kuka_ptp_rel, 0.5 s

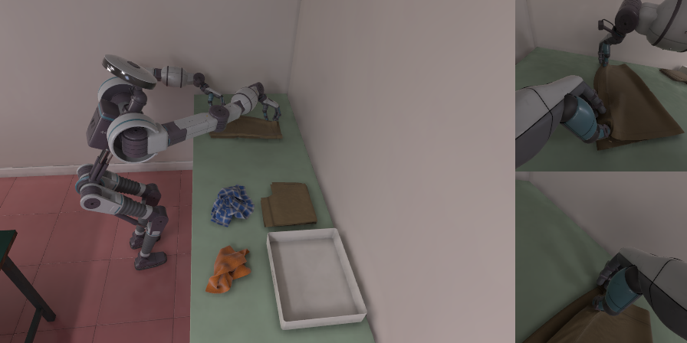R joints 113 -14 -81 28 40 -73 59, 1004 163 36, -3 -13 -99, 97 -24 0, 29, tips 21 33 153, 30 83 155, 6 83 155. L joints 71 75 -50 94 129 -48 -10, 688 382 36, -21 -68 -70, -96 29 1, 28, tips 21 -34 154, 30 -82 155, 6 -82 154. Torso joints 348. Base. Camera 30 -1538 1371, 34 64 -69, 91 -42 6

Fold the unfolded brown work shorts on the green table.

R: GRIP(37.0)
R: SET_thumb({thumb_x -0.2, thumb_y -2.4, thumb_z -0.1})
R: SET_index({index_x 0.0, index_y 3.9, index_z 0.0})
R: SET_middle({middle_x 0.0, middle_y 2.8, middle_z 0.0})
L: GRIP(37.5)
L: SET_thumb({thumb_x -0.2, thumb_y 2.9, thumb_z 0.0})
L: SET_index({index_x 0.0, index_y -3.9, index_z 0.0})
L: SET_middle({middle_x 0.0, middle_y -3.0, middle_z 0.0})
